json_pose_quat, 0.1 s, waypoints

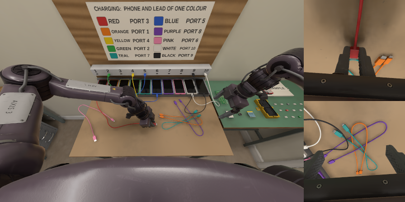R 410 -359 177, 3 25 -97, -99 12 0, 110. L 375 -7 34, -3 -39 -92, 100 -8 0, 15. Base. Head 0 55. Camera 128 -2 638, 57 0 -82, 0 -100 0
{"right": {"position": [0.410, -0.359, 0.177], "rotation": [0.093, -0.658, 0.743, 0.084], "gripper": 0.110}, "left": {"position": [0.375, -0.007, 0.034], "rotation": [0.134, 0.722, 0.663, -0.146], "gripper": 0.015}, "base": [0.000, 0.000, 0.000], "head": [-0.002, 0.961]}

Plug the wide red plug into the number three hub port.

{"left": {"position": [0.384, 0.005, 0.063], "rotation": [0.145, 0.667, 0.718, -0.135], "gripper": 0.000}, "base": [0.000, 0.000, 0.001], "head": [-0.004, 0.958]}
